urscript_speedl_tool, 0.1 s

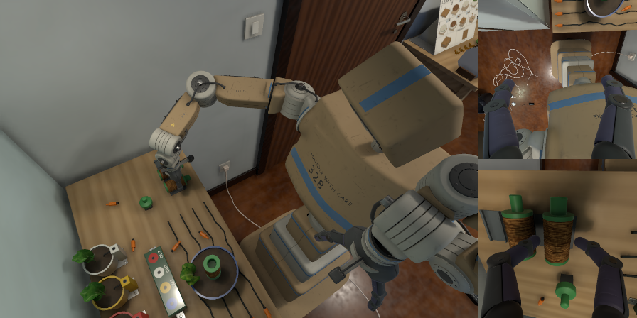R -221 947 544, -7 99 14, 51 15 -85, 51, tips 0 -34 146, 0 34 147. L 229 546 120, 0 100 0, -52 0 85, 126, tips 0 75 146, 0 -74 147. Base. Camera 1003, 3 82 57, 100 -4 0

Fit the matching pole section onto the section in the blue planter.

speedl(in_tool([0.008, 0.002, 0.074, 0.00, 0.00, 0.00]), a=5) # right
rq_move(153) # right
set_thumb([0.000, 0.000, 0.000]) # right
set_index([0.000, 0.000, 0.000]) # right
speedl(in_tool([0.000, 0.000, 0.000, 0.00, 0.00, 0.00]), a=5) # left
rq_move(0) # left
set_thumb([0.000, 0.000, 0.000]) # left
set_index([0.000, 0.000, 0.000]) # left
set_base([0.000, 0.000, 0.00])
